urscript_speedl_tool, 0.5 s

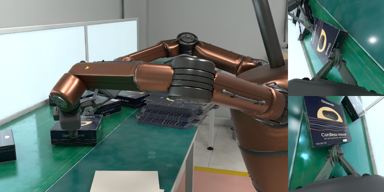R -235 411 1323, -59 69 -42, -77 -64 2, 0. L -242 410 1111, -11 72 69, 11 70 -71, 0. Camera 1244, 0 24 97, 100 1 0

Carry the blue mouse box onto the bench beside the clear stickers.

speedl(in_tool([0.017, 0.037, -0.039, 0.00, 0.00, 0.00]), a=5) # right
rq_move(255) # right
speedl(in_tool([0.000, -0.040, -0.039, 0.00, 0.00, 0.00]), a=5) # left
rq_move(255) # left
